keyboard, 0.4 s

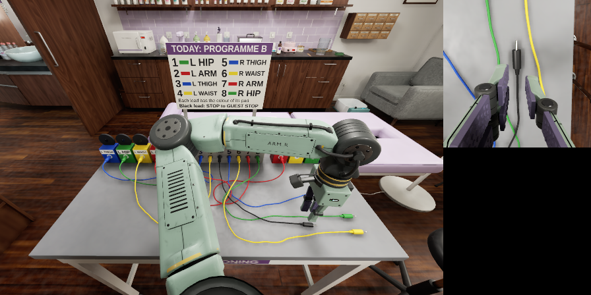R 253 432 246, 4 100 0, -13 0 -99, 18. Base. Head 0 39. Camera 512, 0 63 78, 100 0 0

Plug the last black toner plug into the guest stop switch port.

> d1 f38 q1 j1 x1
